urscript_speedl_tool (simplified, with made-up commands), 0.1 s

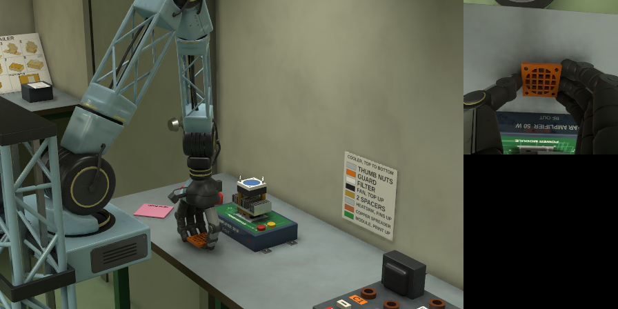R -86 868 1887, 0 100 0, -57 0 82, 56, tips 0 -41 176, 30 39 178, 0 39 178, -30 38 178. Camera 896, 0 32 95, 100 0 0

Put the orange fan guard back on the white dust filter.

speedl(in_tool([-0.001, 0.001, -0.048, 0.00, 0.00, 0.00]), a=5)
rq_move(187)
set_thumb([0.000, 0.000, 0.000])
set_index([0.000, 0.000, 0.000])
set_middle([0.000, 0.000, 0.000])
set_ring([0.000, 0.000, 0.000])
